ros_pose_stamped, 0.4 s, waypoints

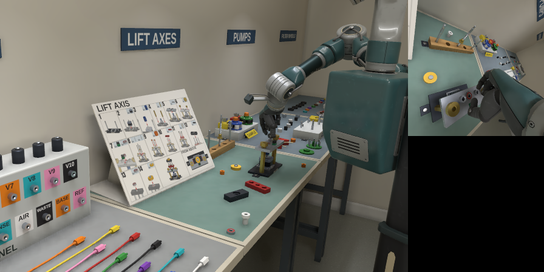R 473 -72 120, -8 -16 -98, 92 -39 -1, 13, tips 17 27 106, 17 67 107, 6 43 74, -10 40 66, -22 39 60. Base. Camera -512 930 504, 78 -57 -27, -58 -81 5
pose: {position: {x: 0.4729, y: -0.0715, z: 0.1199}, orientation: {x: 0.831, y: 0.549, z: -0.076, w: 0.045}}
gripper: {position: 0.0128}
thumb: {thumb_x: 0.0173, thumb_y: 0.0272, thumb_z: 0.1063}
index: {index_x: 0.0173, index_y: 0.0666, index_z: 0.1073}
middle: {middle_x: 0.0064, middle_y: 0.0433, middle_z: 0.0742}
ring: {ring_x: -0.0097, ring_y: 0.0396, ring_z: 0.0657}
little: {little_x: -0.0216, little_y: 0.0389, little_z: 0.0599}
base: {forward: 0.0000, left: 0.0000, turn_left: 0.000}

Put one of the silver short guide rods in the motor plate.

pose: {position: {x: 0.6089, y: 0.0165, z: 0.1232}, orientation: {x: 0.839, y: 0.543, z: -0.009, w: 0.034}}
gripper: {position: 0.0110}
thumb: {thumb_x: 0.0173, thumb_y: 0.0284, thumb_z: 0.1063}
index: {index_x: 0.0173, index_y: 0.0655, index_z: 0.1074}
middle: {middle_x: 0.0064, middle_y: 0.0438, middle_z: 0.0744}
ring: {ring_x: -0.0097, ring_y: 0.0405, ring_z: 0.0659}
little: {little_x: -0.0206, little_y: 0.0389, little_z: 0.0600}
base: {forward: 0.0000, left: 0.0001, turn_left: 0.000}
